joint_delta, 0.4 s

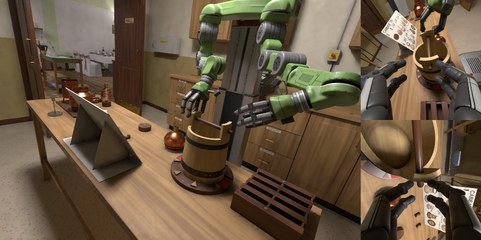R joints -43 -5 67 43 5 -93 72, 562 118 236, 57 1 -82, 82 -4 57, 27, tips 18 -22 147, 18 21 147, -18 21 146, -18 -21 146. L joints 39 39 37 13 110 -144 19, 580 364 297, 18 -81 -56, -95 0 -31, 61, tips 18 38 147, 18 -39 147, -18 -39 147, -18 38 147. Torso joints 771. Base. Camera 1152 587 484, -71 -62 -35, -68 72 11

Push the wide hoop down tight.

R547398562573532481453499t500500500i500501500m500501500r500500500 L500499501500500500500499t500500501i500500500m500500500r500499500 B500500500
